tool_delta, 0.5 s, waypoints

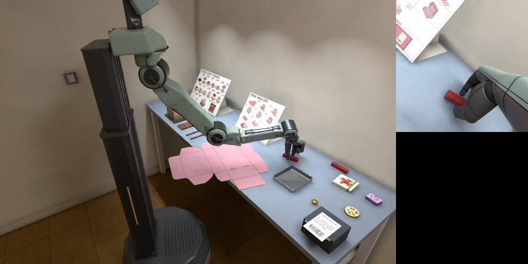R 485 797 1066, 0 100 0, 75 0 66, 17, tips 19 31 149, 20 82 151, 8 52 89, -14 49 80. Base. Camera 824, -2 50 86, 100 5 0

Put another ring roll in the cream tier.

R500500502500500500491t500505500i500493500m500500500r500500500
